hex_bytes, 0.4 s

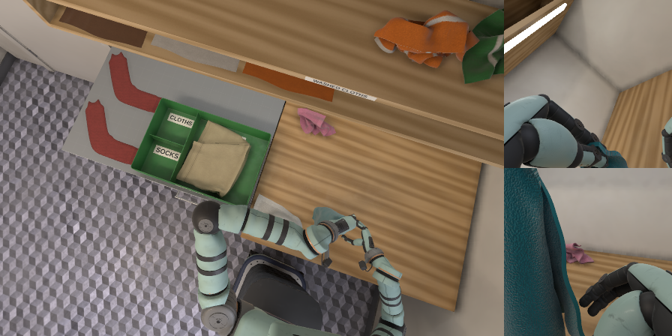R 354 1123 -2, -66 70 29, 35 -5 93, 37, tips 13 15 104, 18 64 105, 3 64 105. L 303 954 24, 31 94 16, -84 34 -42, 0, tips 13 -34 106, 18 -42 105, 4 -43 106. Base. Camera 2073, 0 98 21, 100 0 0

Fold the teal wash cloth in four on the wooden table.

8087F48528008008008A08008008008008008008008008007FC8037FF800800800FE7800800800800800800800800800800800800
